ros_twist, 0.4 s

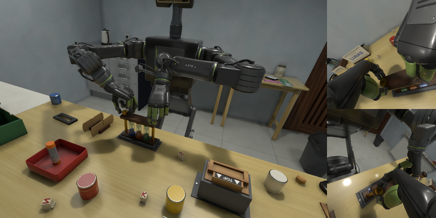R 425 -64 134, -1 0 -100, -50 87 0, 25, tips 15 28 124, 24 68 125, 7 67 125, -10 40 66, -21 39 59. L 426 71 131, -2 -1 -100, -97 -22 2, 27, tips 15 -26 125, 23 -68 125, 6 -68 125, -10 -40 66, -21 -39 59. Base. Camera 912 278 466, -83 -29 -48, -37 93 7

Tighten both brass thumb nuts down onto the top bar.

right_twist: {linear: {x: 0.000, y: -0.002, z: -0.002}, angular: {x: 0.01, y: 0.00, z: 0.43}}
right_gripper: {position: 0.006}
right_thumb: {thumb_x: 0.000, thumb_y: 0.011, thumb_z: 0.001}
right_index: {index_x: 0.000, index_y: -0.011, index_z: 0.000}
right_middle: {middle_x: 0.000, middle_y: -0.011, middle_z: 0.001}
right_ring: {ring_x: 0.000, ring_y: 0.000, ring_z: 0.000}
right_little: {little_x: 0.000, little_y: 0.000, little_z: 0.000}
left_twist: {linear: {x: -0.001, y: 0.001, z: -0.004}, angular: {x: 0.01, y: -0.01, z: 0.44}}
left_gripper: {position: 0.019}
left_thumb: {thumb_x: 0.000, thumb_y: 0.000, thumb_z: 0.000}
left_index: {index_x: 0.001, index_y: 0.019, index_z: 0.000}
left_middle: {middle_x: 0.000, middle_y: 0.019, middle_z: 0.000}
left_ring: {ring_x: 0.000, ring_y: 0.000, ring_z: 0.000}
left_little: {little_x: 0.000, little_y: 0.000, little_z: 0.000}
cmd_vel: {linear: {x: 0.000, y: 0.000}, angular: {z: 0.000}}
